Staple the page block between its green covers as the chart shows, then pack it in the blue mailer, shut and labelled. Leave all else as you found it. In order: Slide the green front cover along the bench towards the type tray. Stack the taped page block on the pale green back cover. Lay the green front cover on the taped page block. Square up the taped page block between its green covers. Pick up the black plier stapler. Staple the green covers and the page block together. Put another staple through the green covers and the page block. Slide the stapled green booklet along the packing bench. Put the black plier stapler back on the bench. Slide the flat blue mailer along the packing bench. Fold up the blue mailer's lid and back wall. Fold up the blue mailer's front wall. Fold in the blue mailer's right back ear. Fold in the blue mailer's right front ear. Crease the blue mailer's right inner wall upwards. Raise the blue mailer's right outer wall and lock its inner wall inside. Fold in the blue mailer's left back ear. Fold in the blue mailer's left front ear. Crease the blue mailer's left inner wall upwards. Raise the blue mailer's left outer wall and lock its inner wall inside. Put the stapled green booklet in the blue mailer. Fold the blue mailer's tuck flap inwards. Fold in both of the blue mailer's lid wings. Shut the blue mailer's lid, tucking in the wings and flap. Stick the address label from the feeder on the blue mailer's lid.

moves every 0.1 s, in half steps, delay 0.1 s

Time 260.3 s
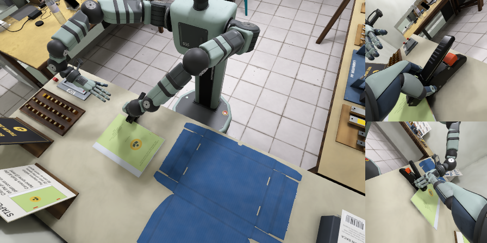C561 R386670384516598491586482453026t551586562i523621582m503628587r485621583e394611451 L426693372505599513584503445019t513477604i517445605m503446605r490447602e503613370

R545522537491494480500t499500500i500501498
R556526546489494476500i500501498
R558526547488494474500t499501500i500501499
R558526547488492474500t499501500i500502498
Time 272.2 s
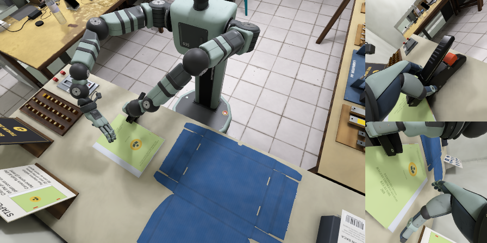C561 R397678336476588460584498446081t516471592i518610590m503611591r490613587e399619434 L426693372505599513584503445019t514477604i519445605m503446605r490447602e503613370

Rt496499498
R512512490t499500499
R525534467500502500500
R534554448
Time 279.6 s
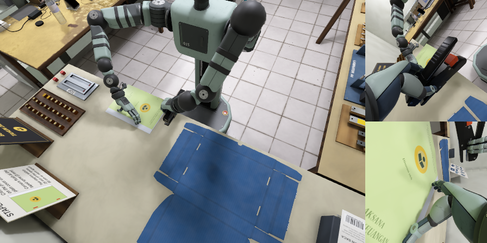C561 R414701369477588458585497448081t513469589i518610590m503611591r490611588e389627461 L476672358500600505584503446019t513477604i519445605m503446605r491447602e537578369

R467454548 L432496539507502495500
R458434553t500501501 L416496549507502493500
R465432548500502498500t497500500i497504498 L425496546507502495500
R489442535505512493500t496499499i496506496 L456498528
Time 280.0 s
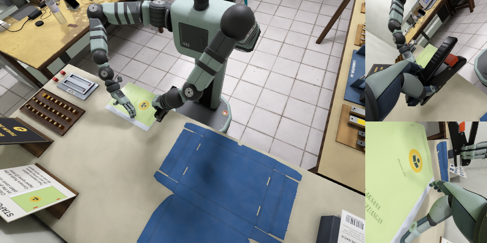C561 R408693376477588459585498448081t517469590i522604594m503611591r490611588e388623471 L464672365504600508583501445019t513477604i519445605m503446605r491447602e529580370

R513456520512522486500t497499499 L489498509
R524462514517526482500e501494504
R522464513517526480500i499501499
R520466515517528480500
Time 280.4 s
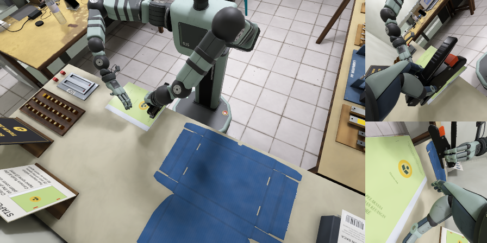C561 R409682383482594470576494435081t513469589i518610590m503611591r490611588e389620478 L458672368505599510583502445019t513477604i519445605m503446605r491447602e526582371

R520466517517528480500
R522466515517528480500
R524466516515528480500
R524466516515528480500
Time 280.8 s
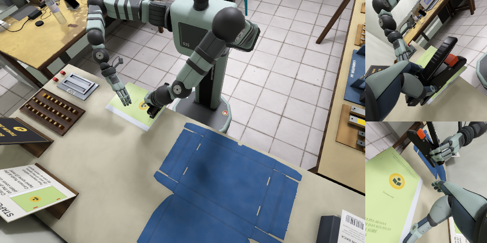C561 R413676386491598484562493422081t513469589i518610590m503611591r490611588e389618478 L458672368505599510583502445019t513477604i519445605m503446605r491447602e525582371

R522466515517526480500
R520466515517526480500
R520466515517528480500
R522466517515528480500 Lt502471488i498517494r499503499
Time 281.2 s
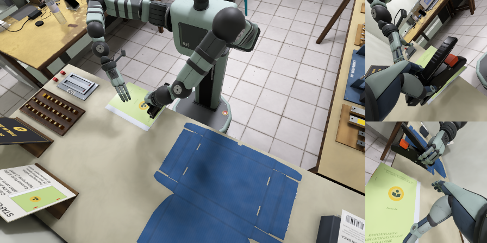C561 R418669390504600496544495410081t513469589i518610590m503611591r490611588e390615479 L458672368505599510583502445019t513477604i519445605m503446605r491447602e526582371

R522470515515526482500
R515480510510516489500
hold
hold
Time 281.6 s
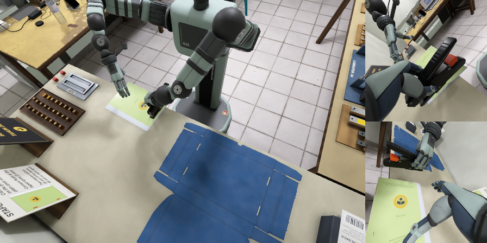C561 R422663393516599505527500404081t513469589i518610590m503611591r490611588e390613480 L458672368505599510583502445019t513477604i517445605m503446605r489447602e526582371

hold
hold
hold
L506496503
hold
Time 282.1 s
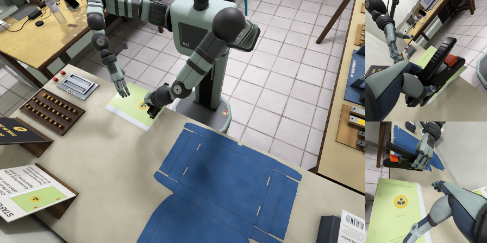C561 R422663393516599505527500404081t513469589i518610590m503611591r490611588e390613480 L458672368505599510583502445019t513477604i517445605m503446605r489447602e525582371

hold
hold
Ri500499501
Rt500504504i500494505m500497502r500499501
Rt501511509i500487510m500491507r500494506
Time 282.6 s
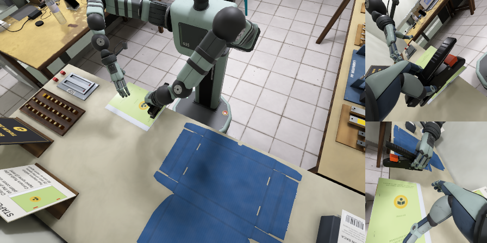C561 R422663393516599505527500404081t513469589i518610590m503611591r490611588e390613480 L458672368505599510583502445019t513477604i517445605m503446605r489447602e526582371

Rt502515512i500480513m500485511r500490509
Rt501516510i500487508m500484511r500482512
Ri500491505m500488507 Lt501471488i500517494
Rt499506503m500493504
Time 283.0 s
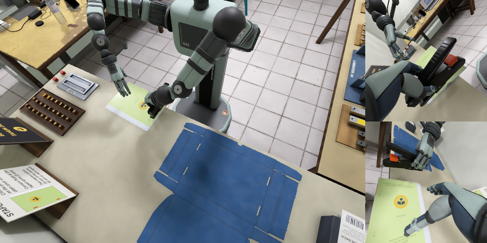C561 R422663393516599505527500404081t514485602i518592603m503595603r490597599e390613480 L458672368505599510583502445019t513477604i517445605m503446605r489447602e526582371

Rr500496502
Rr500498501
R504500503499506496500m500499500
R508504503500518488500
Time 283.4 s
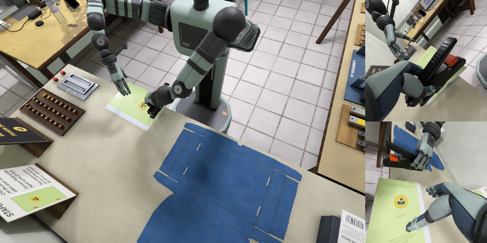C561 R422663393517598505527500404081t513489603i518589604m503590606r490591602e390613480 L458672368505599510583502445019t513477604i517445605m503446605r489447602e526582371

R511506506499528482500
R511506506499532480500
R511506506499532480500
R513508506497530481500
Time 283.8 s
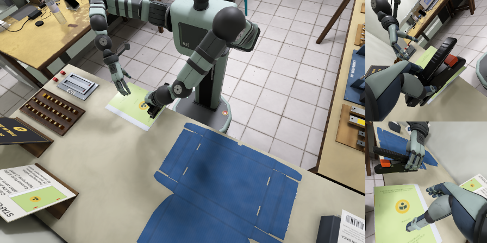C561 R423665393530595499506497400081t513489603i518589604m503589605r490590602e390617484 L458672368505599510583502445019t513477604i517445605m503446605r489447602e526582371

R513508506497530481500
R511508506499530480500
R511508506499530480500
R513508506499532482500
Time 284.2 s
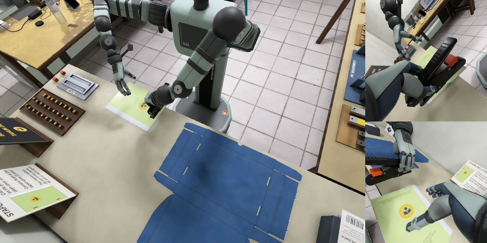C561 R426667394543590490484497401081t513489603i518589604m503589605r490590602e391621489 L458672368505599510583502445019t513477604i517445605m503446605r489447602e526582371

R513508506499532482500
R513506506497530481500
R512504502503526480500
R512504498512522475500
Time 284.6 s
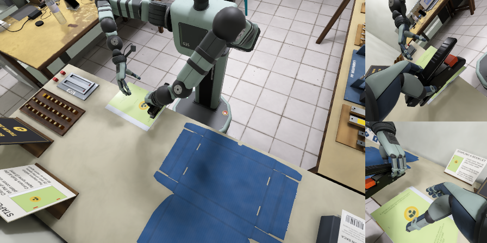C561 R428668395552583478461500408081t513489603i518589604m503589605r490590602e392624494 L458672368505599510583502445019t513477604i517445605m503446605r489447602e526582371

R515502494518518474500 Lt500471488
R515500492520516475500
R513500492520516475500
R513500494518518474500
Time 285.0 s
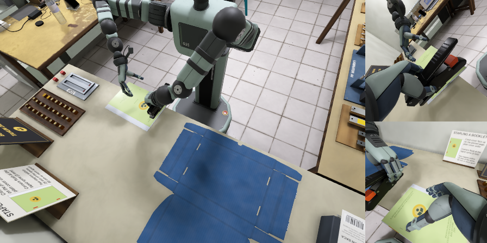C561 R431669393564574481451520415081t513489603i518589604m503589605r490590602e391622490 L458672368505599510583502445019t512477604i517445605m503446605r489447602e526582371

R515500494518518472500
R515500494520516473500
R515502494520516475500e496498473
R515502494520516475500
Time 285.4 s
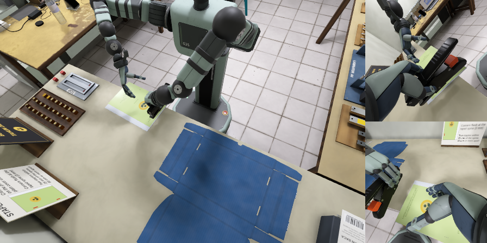C561 R434669392576562482448542426081t513489603i518589604m503589605r490590602e390619485 L458672368505599510583502445019t512477604i517445605m503446605r489447602e526582371

R515500492520518473500
R515500494518518474500
R515500494518516474500
R515500494520516475500
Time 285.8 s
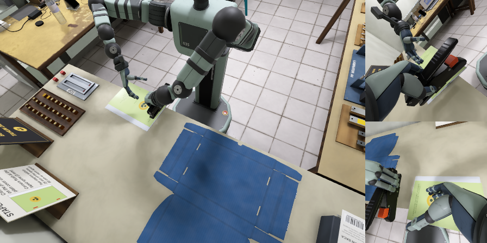C561 R438669390586547479450565442081t513489603i518589604m503589605r490590602e389619480 L458672368505599510583502445019t512477604i517445605m503446605r489447602e526582371

R515502494520518473500
R515502494518518472500
R517502496518516474500
R517500494520516475500
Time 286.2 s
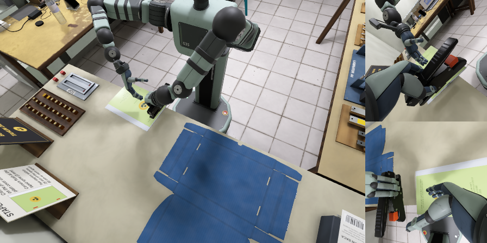C561 R440669388591534474458580457081t513489603i518589604m503589605r490590602e389619478 L458672368505599510583502445019t512477604i517445605m503446605r489447602e526582371

R517502494520516475500
R517502494518516474500
R517500496518518472500
R517500496520518473500
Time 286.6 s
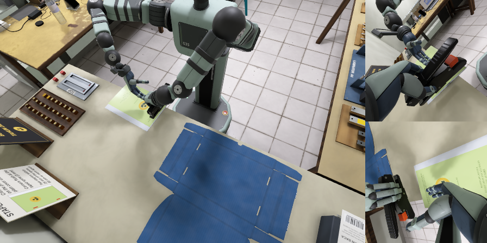C561 R443669387592520467471592474081t513489603i518589604m503589605r490590602e389620475 L458672368505599510583502445019t512477604i517445605m503446605r489447602e526582371

R517500496520518475500
R517500494518516474500
R517500494518516472500
R517502494520518473500
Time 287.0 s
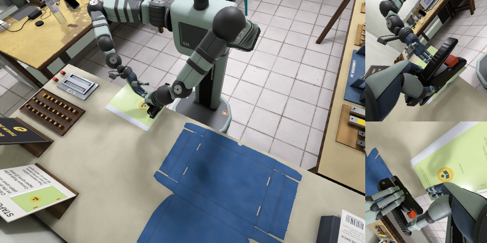C561 R446669385590507458488599491081t513489603i518589604m503589605r490590602e389622474 L458672368505599510583502445019t512477604i517445605m503446605r489447602e526582371

R515500496515514480500
R508500499507506491500
hold
hold
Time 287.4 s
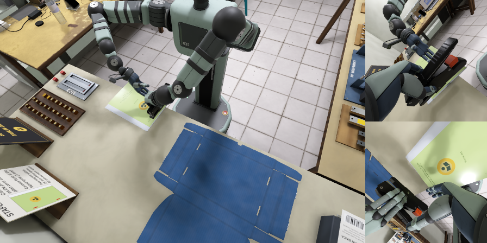C561 R448669384587500451500600500081t513489603i518589604m503589605r490590602e388624473 L458672368505599510583502445019t512477604i517445605m503446605r489447602e526582371

Lt502471488
R515498496498500502500
R532500486496500501500
R546502478496498501500e502510460
R550502475495498503500e502510454
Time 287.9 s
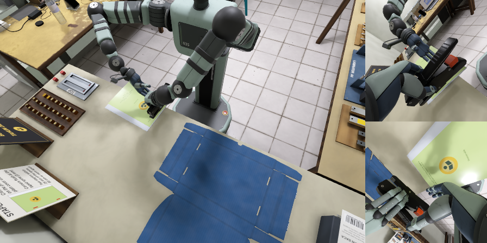C561 R451669383587500451500600499081t513489603i518589604m503589605r490590602e388624471 L458672368505599510583502445019t512477604i517445605m503446605r489447602e526582371

R550502475495500503500e502502454
R550500475494500501500
R539502483496500501500
R519500493
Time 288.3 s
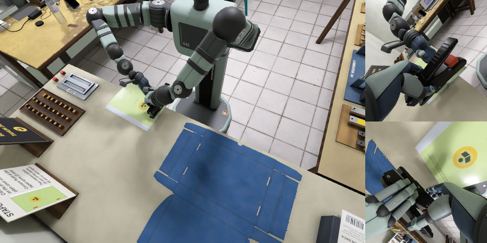C561 R461670377588499452498600495081t513489603i518589604m503589605r490590602e389625461 L458672368504599510583502445019t512477604i517445605m503446605r489447602e526582371

hold
hold
hold
hold
Ri500498501
